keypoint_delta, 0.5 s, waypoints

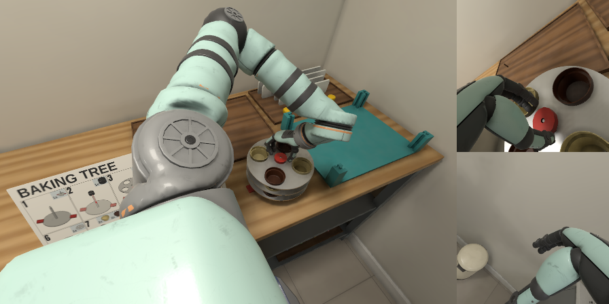R 575 230 -424, 0 100 0, 92 0 39, 81, tips 13 -10 103, 18 89 104, 3 90 105. L 144 481 408, 0 100 1, 79 0 -61, 41, tips 12 -12 105, 17 -66 106, 3 -66 105. Base. Head 67 48. Camera 613, -2 75 66, 100 2 0

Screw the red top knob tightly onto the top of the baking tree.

R501500501500500499500501499 L501501500511499564487500436t501499500i500500500m500500500 B500500500
